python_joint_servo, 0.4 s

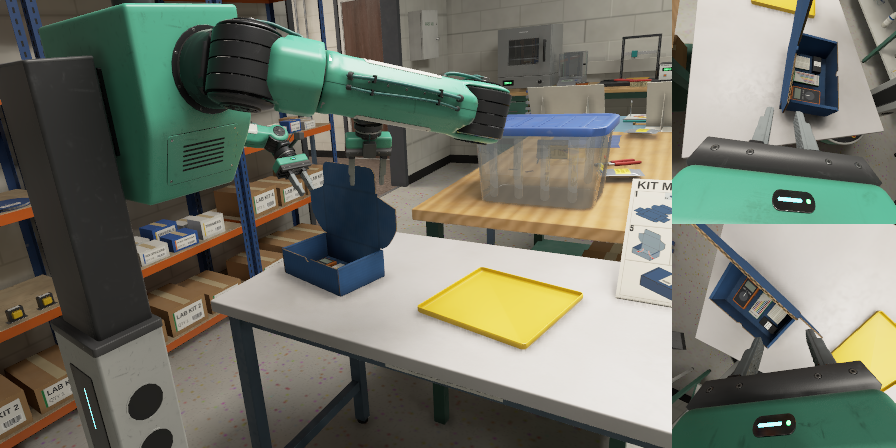R joints 70 35 -81 107 73 -80 28, 557 -76 279, 9 20 -98, 69 -72 -8, 63. L joints 64 45 -83 72 123 -67 -87, 640 233 199, -13 -69 -72, -99 15 4, 31. Torso joints 824. Base. Camera -438 -880 590, 70 65 -31, 65 -75 -9
right.servo_j([1.226, 0.603, -1.406, 1.866, 1.267, -1.398, 0.483])
right.gripper.move(0.063)
left.servo_j([1.122, 0.789, -1.443, 1.249, 2.143, -1.168, -1.520])
left.gripper.move(0.031)
torso.move(0.824)
base.move(0.000, 0.000, 0.000)

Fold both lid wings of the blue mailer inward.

right.servo_j([1.152, 0.724, -1.391, 1.768, 1.390, -1.225, -0.350])
left.servo_j([1.122, 0.788, -1.443, 1.247, 2.141, -1.166, -1.521])
